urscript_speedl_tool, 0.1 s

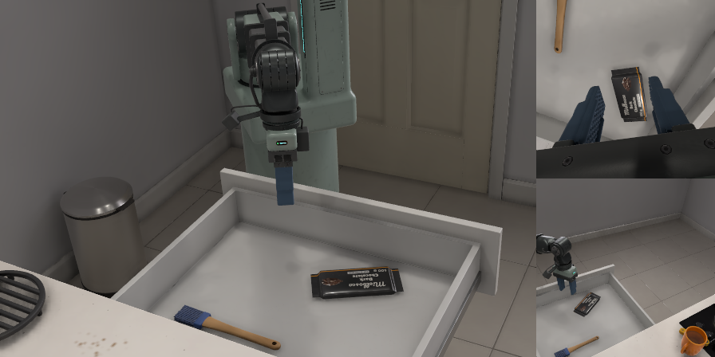R -29 677 1111, -2 99 -14, 0 14 99, 52. Camera 869, -4 50 86, 100 9 0

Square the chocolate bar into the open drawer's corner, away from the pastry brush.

speedl(in_tool([-0.052, 0.001, 0.080, 0.28, -0.12, -0.58]), a=5)
rq_move(223)
